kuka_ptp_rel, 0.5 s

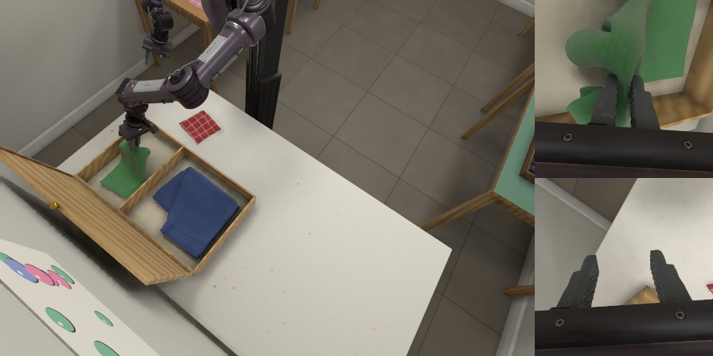R joints 6 56 -46 127 -46 -64 48, 357 -176 176, 41 0 -91, -80 49 -35, 50. L joints 73 24 -110 74 -54 -33 76, 573 164 125, 38 20 -90, 81 40 43, 11. Torso joints 903. Base. Camera 477 921 1208, -27 -33 -90, -88 48 9

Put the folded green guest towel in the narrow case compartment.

L: PTP_REL {A1 -4.54, A2 -1.84, A3 1.79, A4 -5.97, A5 0.38, A6 7.33, A7 -2.28}
L: GRIP(6.4)
